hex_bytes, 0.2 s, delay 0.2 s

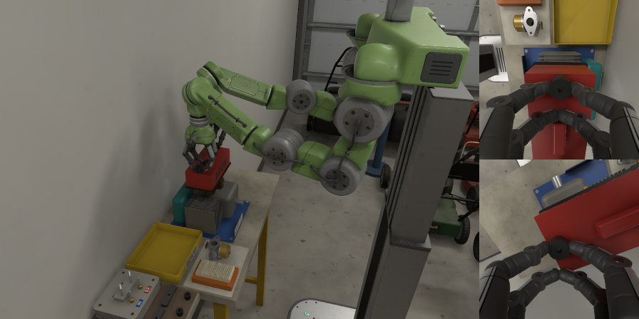R -94 641 1189, 0 100 0, -64 0 -77, 18, tips 19 -17 146, 18 18 146, -18 5 142, -18 -6 142. L -122 643 1041, 0 100 0, -95 0 30, 19, tips 18 19 146, 18 -17 146, -18 -6 142, -18 6 142. Base. Camera 1771, 0 51 86, 100 0 0

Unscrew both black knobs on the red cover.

8108527FF801805276F9180080080080080080080080080080080080080F85F80A802803283F68800800800800800800800800800800800800800800800
